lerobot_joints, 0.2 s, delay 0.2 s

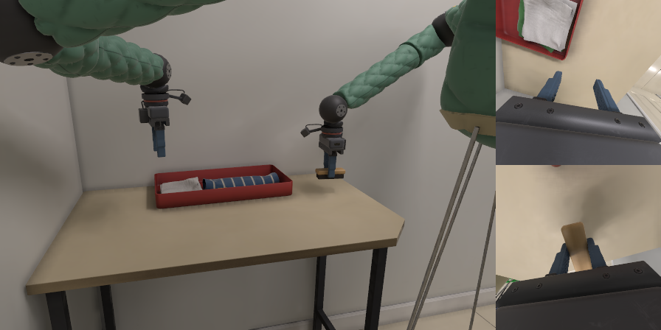R joints 81 49 -118 115 67 -61 18, 611 -223 74, 0 0 -100, 83 -56 0, 33. L joints 69 48 -82 96 74 -82 -61, 806 284 195, 1 0 -100, -95 31 -1, 61. Torso joints 865. Base. Camera -55 697 417, 73 -62 -28, -65 -76 0
{"right_j1.pos": 81.0, "right_j2.pos": 48.7, "right_j3.pos": -118.3, "right_j4.pos": 114.7, "right_j5.pos": 67.4, "right_j6.pos": -61.3, "right_j7.pos": 17.7, "right_grip.pos": 30, "left_j1.pos": 68.8, "left_j2.pos": 48.5, "left_j3.pos": -82.4, "left_j4.pos": 95.8, "left_j5.pos": 74.4, "left_j6.pos": -82.5, "left_j7.pos": -60.5, "left_grip.pos": 55, "t1.pos": 865.4, "forward.pos": 0.0, "left.pos": 0.0, "turn_left.pos": 0.0}

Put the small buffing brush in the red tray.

{"right_j1.pos": 82.1, "right_j2.pos": 45.6, "right_j3.pos": -117.5, "right_j4.pos": 113.1, "right_j5.pos": 69.3, "right_j6.pos": -62.2, "right_j7.pos": 17.0, "right_grip.pos": 26, "left_j1.pos": 68.8, "left_j2.pos": 48.5, "left_j3.pos": -82.4, "left_j4.pos": 95.8, "left_j5.pos": 74.4, "left_j6.pos": -82.5, "left_j7.pos": -60.5, "left_grip.pos": 55, "t1.pos": 865.5, "forward.pos": -0.1, "left.pos": 0.0, "turn_left.pos": 0.0}
